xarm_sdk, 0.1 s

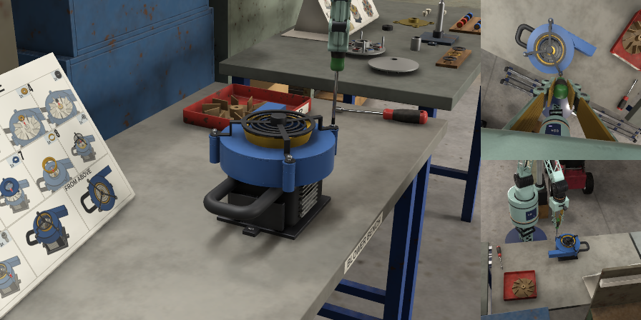R 618 -80 314, 0 0 -100, -18 -98 0, 30. Base. Camera 817 1106 603, -3 -92 -40, -100 3 0
arm.set_servo_cartesian([618.5, -80.5, 314.3, 180.0, -0.3, -10.1])
arm.set_gripper_position(146)
base.move(0.0, 0.0, 0.0)

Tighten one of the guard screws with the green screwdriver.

arm.set_servo_cartesian([618.5, -80.4, 310.3, 179.9, 0.0, -32.0])
arm.set_gripper_position(0)
base.move(0.0, 0.1, 0.0)
